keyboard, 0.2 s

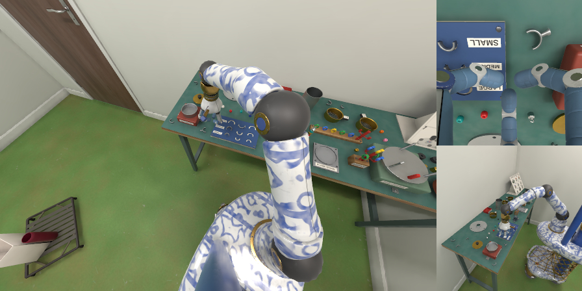R -28 562 454, 0 100 0, -66 0 75, 15, tips 0 -15 132, 13 7 132, -14 8 133. Base. Camera 626, 0 87 49, 100 0 0

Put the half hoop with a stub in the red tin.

> a22 r3 s7 q18
